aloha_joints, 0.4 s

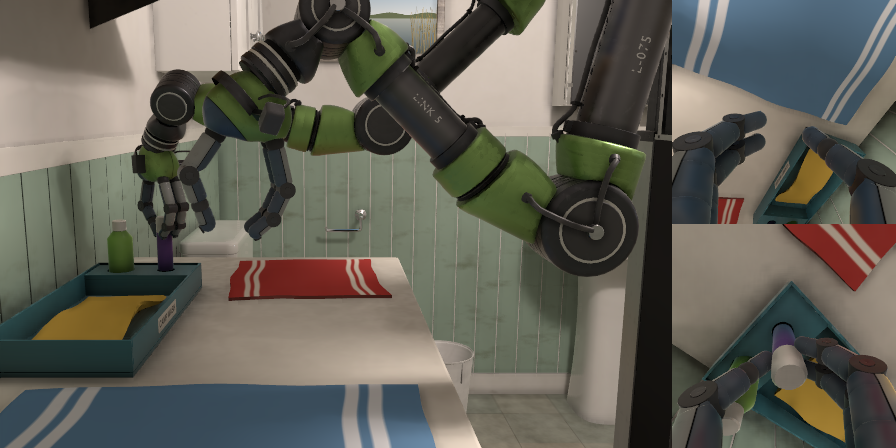R joints -6 39 65 -26 -78 -134, 729 -194 117, -5 4 -100, -76 64 6, 17, tips 0 -17 143, 12 18 146, -12 17 146. L joints 0 6 130 -13 -87 -164, 530 248 208, 17 0 -99, 92 35 16, 33, tips 0 26 146, 12 -24 147, -12 -24 147. Torso joints 698. Base. Camera 416 910 318, 1 -99 -17, -100 -1 0
[0.006, 0.100, 2.262, -0.223, -1.522, -2.854, 0.26, 0.000, 0.026, 0.146, 0.012, -0.024, 0.147, -0.012, -0.024, 0.147, -0.104, 0.676, 1.136, -0.451, -1.359, -2.345, 0.13, 0.000, -0.017, 0.143, 0.012, 0.018, 0.146, -0.012, 0.017, 0.146, 0.698, 0.000, 0.000, 0.000]

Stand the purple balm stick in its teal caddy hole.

[0.006, 0.100, 2.262, -0.222, -1.522, -2.854, 0.26, 0.000, 0.026, 0.146, 0.012, -0.024, 0.147, -0.012, -0.024, 0.147, -0.105, 0.668, 1.061, -0.462, -1.283, -2.306, 0.02, 0.000, 0.003, 0.135, 0.012, -0.002, 0.138, -0.012, -0.001, 0.138, 0.698, 0.000, 0.000, 0.000]
